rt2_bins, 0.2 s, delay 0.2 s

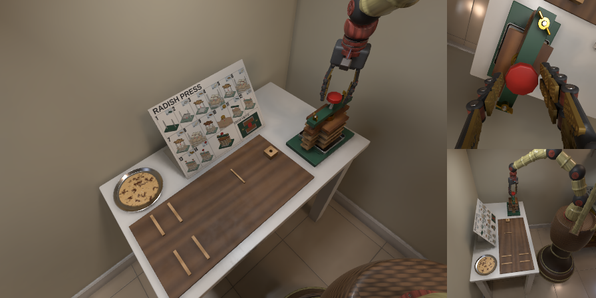R 699 0 241, 1 0 -100, 45 89 1, 57. Camera 47 335 801, 62 6 -78, -1 -100 -8

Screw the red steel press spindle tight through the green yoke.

0 128 128 128 127 127 219 145
